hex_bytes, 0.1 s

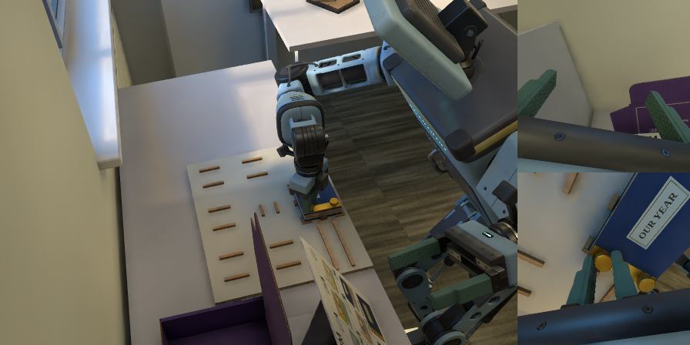R 51 1015 1008, 0 100 1, 54 -1 84, 20. L 162 608 458, -95 8 -30, -24 44 87, 110. Base. Camera 1855, -5 66 75, 100 8 0

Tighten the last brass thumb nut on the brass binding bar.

7F78088017ED7F798AFEE800800800800800800000800800800
